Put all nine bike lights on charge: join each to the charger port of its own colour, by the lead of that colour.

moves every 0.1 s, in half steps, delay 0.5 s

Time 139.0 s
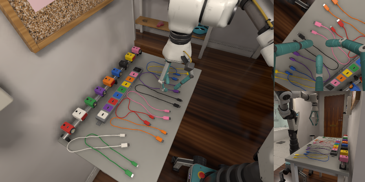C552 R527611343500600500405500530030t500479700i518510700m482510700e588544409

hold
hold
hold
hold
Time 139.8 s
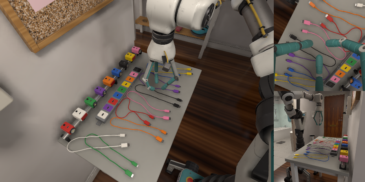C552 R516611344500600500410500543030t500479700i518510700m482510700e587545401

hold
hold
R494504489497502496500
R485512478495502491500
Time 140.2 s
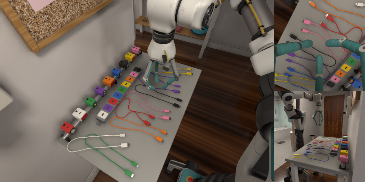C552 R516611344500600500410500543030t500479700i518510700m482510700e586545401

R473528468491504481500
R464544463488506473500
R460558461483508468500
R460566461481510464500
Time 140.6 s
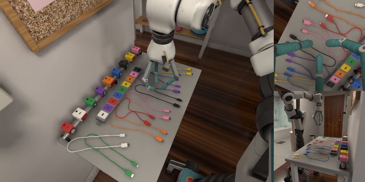C552 R516611343500600500410500543030t500479700i518510700m482510700e586544401

R463570465478510463500
R467574466478510463500
R469576468476510463500e423552483
R471578470477510465500
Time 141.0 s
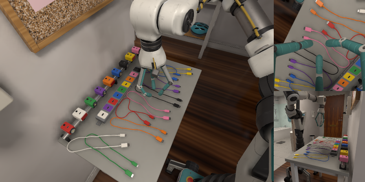C552 R512616338512599494412513545030t500479700i518510700m482510700e577544399

R476580473477510465500
R482582476477510465500
R487578482477510467500
R492570487480508473500
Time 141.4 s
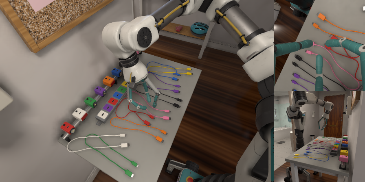C552 R507628332533592481420538547030t500479700i518510700m482510700e561551396

R499560490485506480500
R503548493490504485500
R505530495
hold
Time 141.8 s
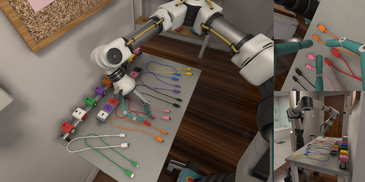C552 R504641326550580466434561544030t500479700i518510700m482510700e548562392

R502502498
R500498498500500500500
R500498498
hold
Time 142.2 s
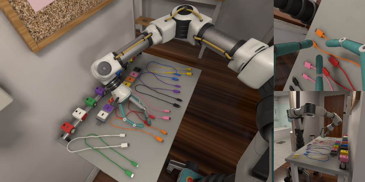C552 R504651325559569458444572540030t500479700i518510700m482510700e543573390

R500500502
R497504510
R493512523e498504500
R489522536
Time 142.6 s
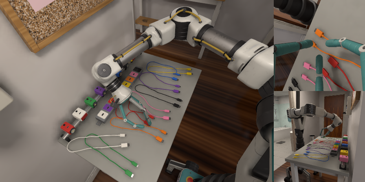C552 R505652325559568457445573540030t500479700i518510700m482510700e542574390

R488530542
R488538542
R493544533500498500500
R495546519
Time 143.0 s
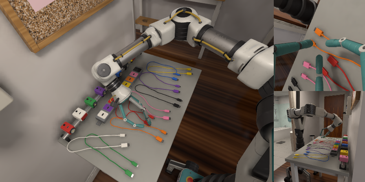C552 R504652326559568457445573540030t500479700i518510700m482510700e542575390

R497540508
R498528500
R504518497
R507508493
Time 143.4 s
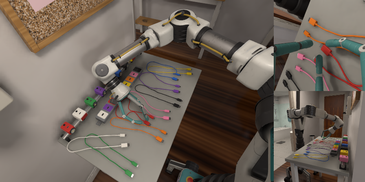C552 R502658333559568457445573540030t500479700i518510700m482510700e542577390

R513502490i500501500m500501500
R518500485
R520500485i501503500m499503500
R520500485
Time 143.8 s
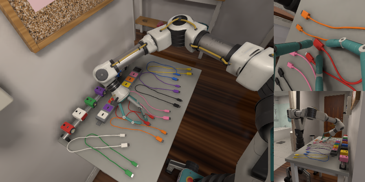C552 R501665335560568457445573539030t500479700i518510700m482510700e541581389

R516500488t500506500i496499501m504499501
R511502490i497499501m503499501
R505502495t500506500i497499501m503499501
Rt500506499i496499500m504499500
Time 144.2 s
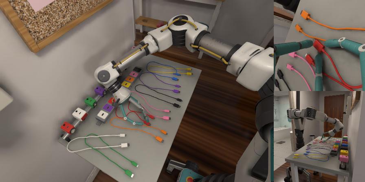C552 R503665334560568458444573539028t500479700i518509699m483509699e541582389

Rt500506499i495499500m505499500
Rt500505500i499502500m501502500
Rt500504501i500502500m500502500
Rt500504501
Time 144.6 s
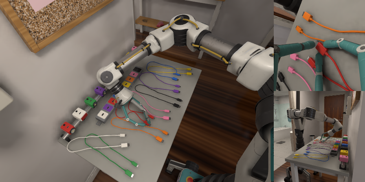C552 R505666332560568458444573539019t500484700i514507699m486507699e543582390

Rt500505500
Rt500503499i495499499m505499499
Rt500506497i489496497m511496497
Rt500510495i484493494m516493494
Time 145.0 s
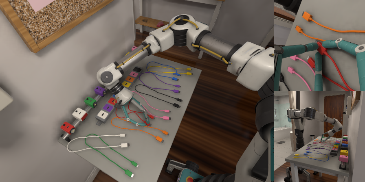C552 R505666332560568457444573539013t500491699i514506700m487506699e543582390

Ri483493494m517493494
Rt500507497
Rt500505498i483493494m517493494
R502494498e496492499
R502488498i483494493e500488500
